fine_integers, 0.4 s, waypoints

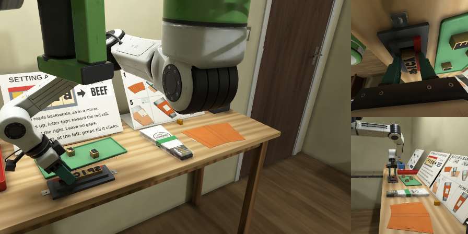R 735 31 40, -18 -46 -87, 93 -36 0, 42. Base. Camera 109 411 539, 50 -77 -39, -82 -56 6
73481,3127,4029,22920,15799,-6165,4163,0,0,0

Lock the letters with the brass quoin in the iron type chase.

73343,2997,5282,22913,15810,-6132,4205,2,2,1
